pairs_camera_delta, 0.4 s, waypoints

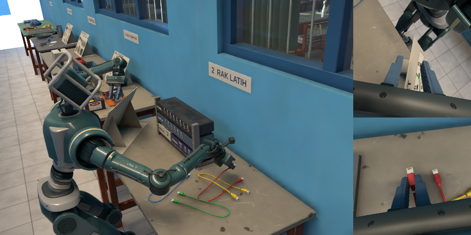R 263 234 1620, 53 54 65, 59 31 -75, 12. L -349 -114 1873, -13 96 -25, -96 -6 27, 34. Base. Camera 1742, -7 -91 -41

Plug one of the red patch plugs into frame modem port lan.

R: position x=-12 y=-141 z=-62 rotation rx=+6.2 ry=+3.5 rz=-8.4 grip=-12 | L: position x=+0 y=+0 z=+0 | base forward=+0 left=+0 turn_left=+0.0
